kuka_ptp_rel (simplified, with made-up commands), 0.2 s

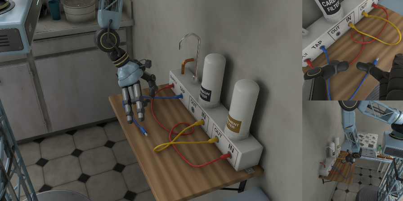R joints -38 68 -12 135 27 -44 141, 516 71 975, 51 -25 -82, -59 -80 -13, 19, tips 0 -23 157, 30 121 160, 0 20 160, -30 118 162. Torso joints 848. Camera 329 -821 1649, 16 78 -60, 98 -20 0

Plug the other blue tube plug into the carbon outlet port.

PTP_REL {A1 0.03, A2 -0.53, A3 0.18, A4 -1.23, A5 5.75, A6 6.70, A7 0.05}
GRIP(19.5)
SET_ring({ring_x 0.0, ring_y 2.4, ring_z -1.2})
